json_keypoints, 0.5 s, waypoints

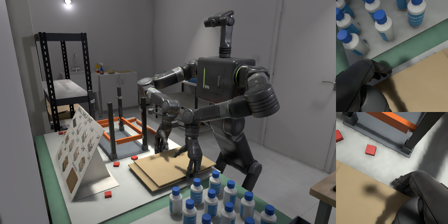R 408 15 76, 25 53 -81, 1 -84 -55, 96, tips 16 -12 123, 21 104 125, 4 106 125, -13 107 122, -28 105 102. L 407 185 71, 24 -41 -88, -2 -91 42, 96, tips 15 12 123, 21 -104 125, 4 -106 125, -12 -107 122, -28 -103 103. Base. Camera 941 891 598, -52 -80 -30, -84 55 0
{"right": {"points": [377.9, -49.0, 173.2, 407.7, 63.3, 107.9, 408.6, -33.8, 44.4], "thumb": [15.6, -12.0, 123.0], "index": [21.0, 104.0, 124.8], "middle": [3.9, 106.4, 125.4], "ring": [-12.6, 106.7, 121.7], "little": [-28.2, 104.6, 102.1]}, "left": {"points": [378.0, 235.1, 176.3, 406.2, 132.9, 95.5, 408.4, 238.1, 46.5], "thumb": [15.0, 12.1, 122.8], "index": [20.8, -104.1, 124.8], "middle": [3.8, -106.2, 125.5], "ring": [-12.4, -107.1, 121.7], "little": [-27.8, -103.0, 103.0]}, "base": [0.0, 0.0, 0.000]}

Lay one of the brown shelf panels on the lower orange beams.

{"right": {"points": [378.2, -39.6, 172.8, 408.1, 72.7, 107.5, 409.0, -24.4, 44.0], "thumb": [15.5, -11.6, 123.5], "index": [21.2, 105.7, 124.2], "middle": [3.9, 106.6, 125.4], "ring": [-12.8, 107.1, 121.6], "little": [-28.5, 104.5, 102.0]}, "left": {"points": [378.2, 225.1, 175.9, 406.6, 123.0, 95.1, 408.7, 228.1, 46.2], "thumb": [15.3, 12.7, 122.4], "index": [20.9, -105.7, 123.8], "middle": [3.6, -105.9, 125.0], "ring": [-12.3, -106.4, 121.6], "little": [-28.2, -103.9, 102.5]}}
